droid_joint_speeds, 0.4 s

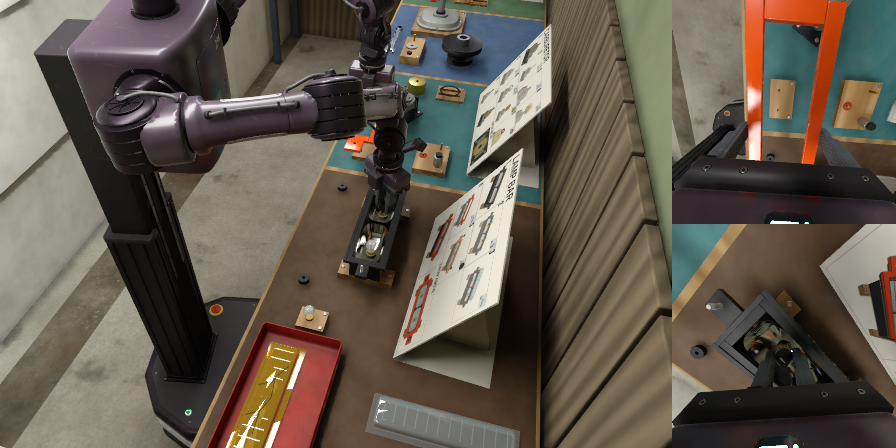R joints 95 -10 -124 72 -58 15 -46, 469 75 71, 0 0 -100, 64 -77 0, 24. L joints 118 68 -131 109 -73 5 26, 423 356 157, 0 0 -100, 98 -21 0, 97. Torso joints 825. Base. Camera 416 -850 950, -5 69 -72, 100 7 0

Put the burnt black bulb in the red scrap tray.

[0.16, 0.04, 0.05, 0.12, -0.04, 0.09, -0.80, 0.82, -0.01, 0.00, -0.01, 0.00, 0.01, -0.01, 0.00, 0.19, 0.005, 0.000, 0.000, 0.000]
